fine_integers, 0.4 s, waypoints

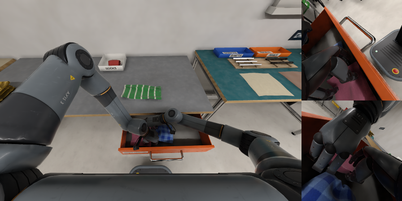R 402 15 697, 0 27 -96, 0 96 27, 32, tips 17 22 124, 26 71 125, 6 71 124, -15 71 121. L 312 11 692, 1 26 -96, 0 96 26, 32, tips 17 -22 124, 26 -71 125, 6 -71 125, -15 -71 121. Base. Head 0 52. Camera 125 0 1369, 62 0 -79, 0 -100 0
40157,1487,69725,5,31083,4297,3232,1681,2234,12361,2573,7126,12480,560,7107,12447,-1475,7117,12104,31221,1144,69180,-25,31002,4180,3231,1660,-2237,12352,2569,-7092,12509,560,-7144,12468,-1471,-7072,12078,0,0,0,-16,9079

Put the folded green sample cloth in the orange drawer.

40186,374,78328,14,31467,261,3224,1686,2195,12373,2564,7213,12475,560,7137,12437,-1465,7204,12147,31333,58,77781,-165,31190,86,3249,1648,-2253,12353,2613,-7147,12474,560,-7132,12447,-1516,-7089,12075,1,0,3,-2,9077
